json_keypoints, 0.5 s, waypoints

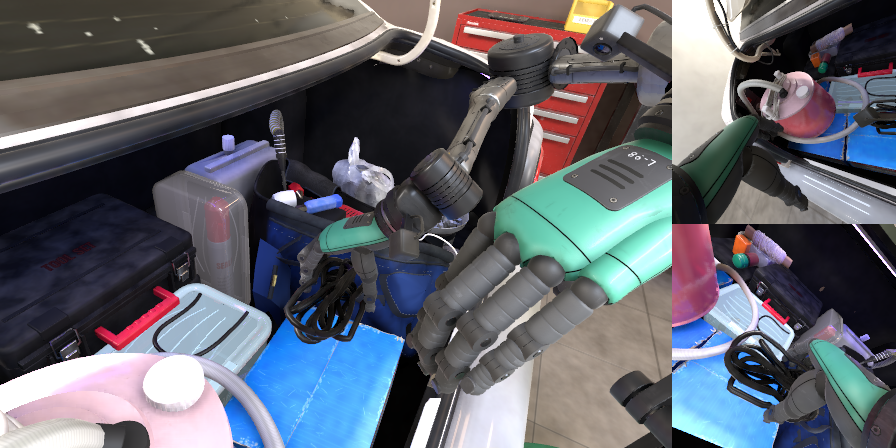R 503 -325 763, -1 1 -100, 77 -64 -1, 77, tips 15 0 126, 21 93 126, 4 91 125, -12 90 121, -27 91 108. L 492 -71 967, 0 0 -100, -100 0 0, 96, tips 15 12 123, 21 -106 124, 4 -106 125, -13 -107 122, -28 -104 102. Camera 677 70 1165, -31 -77 -55, -95 31 10
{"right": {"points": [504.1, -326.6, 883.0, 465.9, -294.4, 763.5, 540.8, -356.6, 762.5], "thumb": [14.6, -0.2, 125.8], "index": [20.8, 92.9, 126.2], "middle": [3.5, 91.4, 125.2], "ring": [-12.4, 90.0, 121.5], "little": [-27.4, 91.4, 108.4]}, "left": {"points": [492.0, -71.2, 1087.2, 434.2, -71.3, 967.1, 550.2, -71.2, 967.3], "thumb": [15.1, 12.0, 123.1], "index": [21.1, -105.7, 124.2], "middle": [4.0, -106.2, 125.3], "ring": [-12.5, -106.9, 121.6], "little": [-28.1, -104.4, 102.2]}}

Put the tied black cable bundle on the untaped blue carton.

{"right": {"points": [506.2, -320.9, 778.5, 474.4, -293.0, 658.8, 536.9, -347.2, 658.2], "thumb": [13.8, 28.2, 125.9], "index": [20.6, 78.1, 127.0], "middle": [3.8, 81.5, 125.1], "ring": [-11.9, 84.6, 121.5], "little": [-27.6, 92.1, 108.1]}, "left": {"points": [491.3, -71.3, 1087.4, 433.4, -71.4, 967.4, 549.4, -71.4, 967.4]}}
